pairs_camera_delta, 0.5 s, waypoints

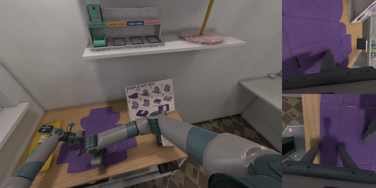R -243 429 725, -3 72 69, -11 -69 71, 73. L -317 344 815, 73 37 58, 65 -64 -41, 0. Base. Camera 820, 0 -74 -67

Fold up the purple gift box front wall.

R: position x=+1 y=-8 z=+4 rotation rx=+0.7 ry=-13.0 rz=+10.6 grip=-1 | L: position x=+1 y=+14 z=+4 rotation rx=-1.4 ry=-0.7 rz=+0.8 | base forward=+0 left=+0 turn_left=+0.0
